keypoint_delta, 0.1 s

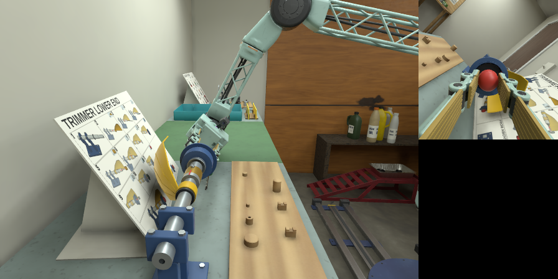R -25 233 648, -9 -1 -100, -75 -66 7, 40. Base. Camera 347, 0 28 96, 100 1 0

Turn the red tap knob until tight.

R499500499510510499492494499 B500500500
